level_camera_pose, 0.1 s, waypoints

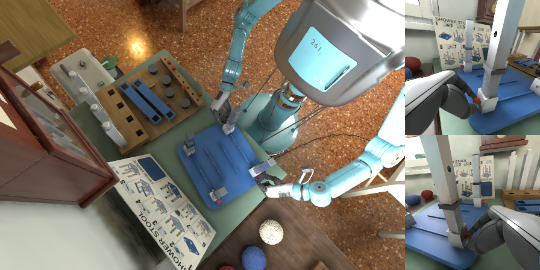R 161 921 372, 35 70 -62, -87 0 -50, 3, tips 16 34 124, 16 60 125, 7 45 63. L 301 920 132, -37 71 60, 85 0 52, 3, tips 15 -35 124, 16 -61 126, 7 -45 63. Base. Camera 1732, 7 95 32, 100 -7 0
R540730343535570438413500450003t500500500i500500500m500500500 L575730283463571560585500552003t500500500i500500500m500500500 B500500500

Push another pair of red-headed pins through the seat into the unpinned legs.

R540730343534571439413500451006t499497500i499502500 L575730283464571560586500551005t499502499i499497499
